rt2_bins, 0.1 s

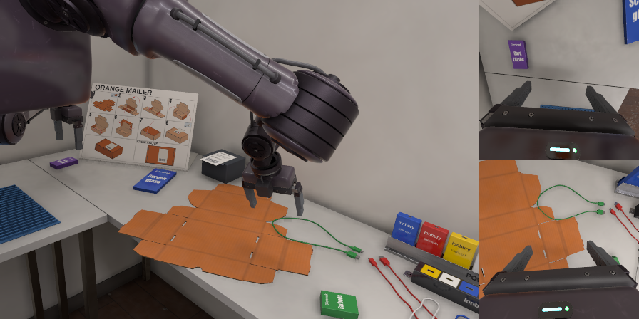R 510 -250 946, 42 -2 -91, 22 -97 13, 110. L 382 478 938, 0 0 -100, 0 -100 0, 110. Base. Camera -207 -679 1387, 74 57 -37, 63 -77 8

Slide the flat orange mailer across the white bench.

0 119 115 127 128 137 123 0 128 128 128 128 128 128 0 128 128 128
